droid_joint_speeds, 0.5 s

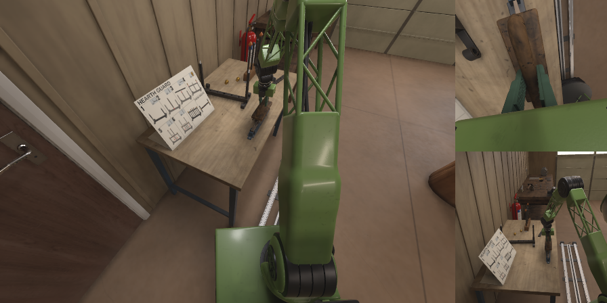R joints 3 40 106 -14 31 39, 853 -70 855, 6 -12 -99, -51 -86 7, 21. Torso joints 573. Base. Camera 15 190 1488, 62 -4 -78, -6 -100 0

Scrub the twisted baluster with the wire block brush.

[-0.08, -0.10, 0.26, -0.08, -0.15, 0.17, 1.00, -0.001, 0.000, 0.000, 0.000]
